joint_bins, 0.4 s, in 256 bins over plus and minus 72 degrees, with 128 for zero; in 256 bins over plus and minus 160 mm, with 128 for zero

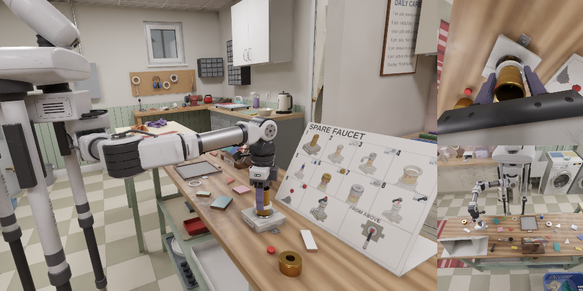R joints 71 95 -88 86 -85 92 -128, 743 -272 68, -1 0 -100, 60 80 0, 52. Torso joints 623. Base. Camera 465 -913 439, 22 94 -26, 97 -24 -6

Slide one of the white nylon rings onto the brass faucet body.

128 126 126 128 126 126 128 98 128 128 128 128
